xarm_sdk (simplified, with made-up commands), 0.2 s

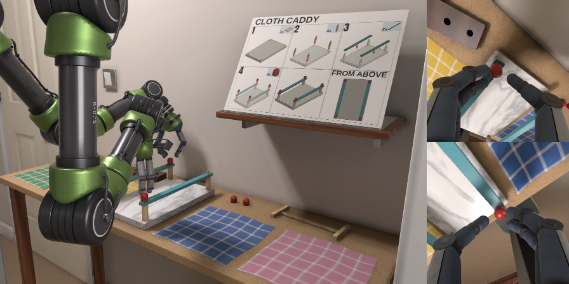R 350 -64 128, 0 0 -100, -54 -84 0, 26, tips 0 -22 145, 12 21 146, -12 21 147. L 651 105 125, 0 1 -100, 51 -86 0, 26, tips 0 22 145, 12 -21 147, -12 -21 146. Base. Camera -331 -792 501, 79 56 -24, 58 -81 1
right.set_servo_cartesian([349.6, -64.5, 127.5, 180.0, -0.1, -32.8])
right.set_gripper_position(176)
right.move_thumb(0.0, -21.9, 145.4)
right.move_index(11.5, 21.0, 146.2)
right.move_middle(-11.5, 21.4, 146.7)
left.set_servo_cartesian([651.1, 105.2, 125.4, -179.8, -0.3, 30.9])
left.set_gripper_position(176)
left.move_thumb(0.0, 22.2, 145.3)
left.move_index(11.5, -21.2, 146.5)
left.move_middle(-11.5, -21.0, 146.3)
base.move(0.0, 0.0, 0.0)

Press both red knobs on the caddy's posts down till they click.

right.set_servo_cartesian([349.3, -64.4, 127.4, 180.0, -0.1, -32.8])
right.set_gripper_position(179)
right.move_thumb(0.0, -22.4, 145.4)
right.move_index(11.5, 21.1, 146.2)
right.move_middle(-11.5, 21.5, 146.9)
left.set_gripper_position(181)
left.move_thumb(0.0, 22.0, 145.4)
left.move_index(11.5, -21.7, 146.7)
left.move_middle(-11.5, -21.1, 146.2)
